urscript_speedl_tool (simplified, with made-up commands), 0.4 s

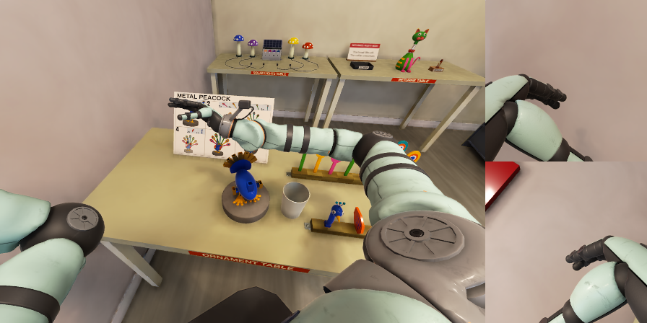R -160 215 421, -85 -33 -42, -45 4 89, 81, tips 13 -10 103, 18 89 104, 3 90 105. L -590 83 71, -69 20 69, 67 -17 72, 81, tips 13 10 103, 18 -89 104, 3 -89 105. Base. Head -28 43. Camera 653, 0 68 73, 100 0 0

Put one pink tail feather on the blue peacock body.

right: speedl(in_tool([0.167, 0.154, -0.177, -0.46, 1.88, 1.02]), a=5)
right: rq_move(0)
right: set_thumb([0.000, 0.000, 0.000])
right: set_index([0.000, 0.000, 0.000])
right: set_middle([0.000, 0.000, 0.000])
left: speedl(in_tool([0.000, 0.000, 0.000, 0.00, 0.00, 0.00]), a=5)
left: rq_move(0)
left: set_thumb([0.000, 0.000, 0.000])
left: set_index([0.000, 0.000, 0.000])
left: set_middle([0.000, 0.000, 0.000])
set_base([0.000, 0.000, 0.000])
set_head([0.00, 0.00])
